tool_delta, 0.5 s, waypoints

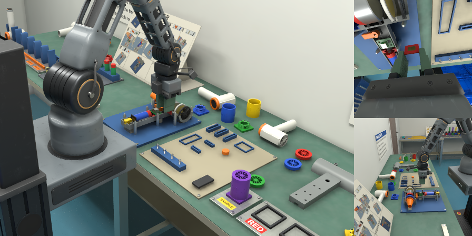R -11 686 1346, 1 100 0, 64 -1 -77, 29. Base. Camera 787, 2 48 88, 100 -4 0

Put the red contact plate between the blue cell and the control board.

R478429519501500500471 B500500500
